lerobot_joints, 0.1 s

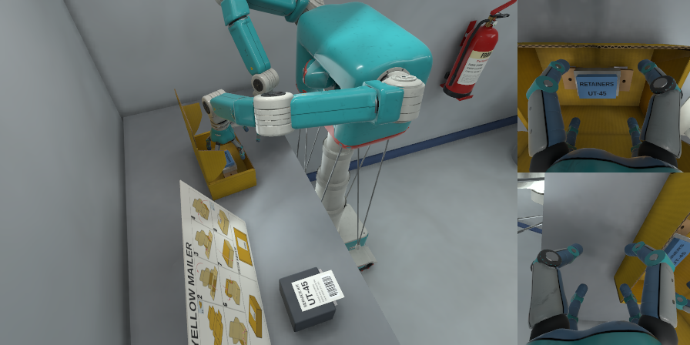R joints 120 22 -121 124 86 -42 143, 306 -75 110, 13 -6 -99, 91 -38 15, 79, tips 0 -46 123, 46 0 123, 0 46 123, -46 0 123. L joints 96 15 -99 74 103 -66 33, 452 -19 101, 0 -1 -100, -76 65 -1, 119, tips 0 66 123, 66 0 123, 0 -66 123, -66 0 123. Torso joints 572. Base. Camera 545 787 891, -16 -64 -75, -95 31 -6
{"right_j1.pos": 119.8, "right_j2.pos": 21.6, "right_j3.pos": -120.5, "right_j4.pos": 124.1, "right_j5.pos": 86.2, "right_j6.pos": -42.4, "right_j7.pos": 142.6, "right_grip.pos": 63, "right_thumb_x.pos": 0.0, "right_thumb_y.pos": -46.3, "right_thumb_z.pos": 123.4, "right_index_x.pos": 46.1, "right_index_y.pos": 0.0, "right_index_z.pos": 123.0, "right_middle_x.pos": 0.0, "right_middle_y.pos": 46.1, "right_middle_z.pos": 123.1, "right_ring_x.pos": -46.3, "right_ring_y.pos": 0.0, "right_ring_z.pos": 123.1, "left_j1.pos": 96.2, "left_j2.pos": 15.2, "left_j3.pos": -99.2, "left_j4.pos": 74.2, "left_j5.pos": 103.1, "left_j6.pos": -65.6, "left_j7.pos": 33.5, "left_grip.pos": 94, "left_thumb_x.pos": 0.0, "left_thumb_y.pos": 65.9, "left_thumb_z.pos": 123.1, "left_index_x.pos": 66.1, "left_index_y.pos": 0.0, "left_index_z.pos": 123.1, "left_middle_x.pos": 0.0, "left_middle_y.pos": -66.1, "left_middle_z.pos": 123.3, "left_ring_x.pos": -66.2, "left_ring_y.pos": 0.0, "left_ring_z.pos": 123.3, "t1.pos": 571.9, "forward.pos": 0.0, "left.pos": 0.0, "turn_left.pos": 0.0}

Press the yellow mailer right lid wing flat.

{"right_j1.pos": 120.1, "right_j2.pos": 28.7, "right_j3.pos": -125.3, "right_j4.pos": 125.8, "right_j5.pos": 84.0, "right_j6.pos": -37.9, "right_j7.pos": 122.1, "right_grip.pos": 63, "right_thumb_x.pos": 0.0, "right_thumb_y.pos": -46.5, "right_thumb_z.pos": 123.4, "right_index_x.pos": 46.5, "right_index_y.pos": 0.0, "right_index_z.pos": 123.0, "right_middle_x.pos": 0.0, "right_middle_y.pos": 46.7, "right_middle_z.pos": 123.1, "right_ring_x.pos": -46.6, "right_ring_y.pos": 0.0, "right_ring_z.pos": 123.1, "left_j1.pos": 94.4, "left_j2.pos": 16.7, "left_j3.pos": -100.4, "left_j4.pos": 75.7, "left_j5.pos": 101.5, "left_j6.pos": -64.0, "left_j7.pos": 33.2, "left_grip.pos": 94, "left_thumb_x.pos": 0.0, "left_thumb_y.pos": 65.8, "left_thumb_z.pos": 123.1, "left_index_x.pos": 65.8, "left_index_y.pos": 0.0, "left_index_z.pos": 122.9, "left_middle_x.pos": 0.0, "left_middle_y.pos": -66.4, "left_middle_z.pos": 123.2, "left_ring_x.pos": -65.9, "left_ring_y.pos": 0.0, "left_ring_z.pos": 123.2, "t1.pos": 571.9, "forward.pos": 0.0, "left.pos": 0.0, "turn_left.pos": 0.0}
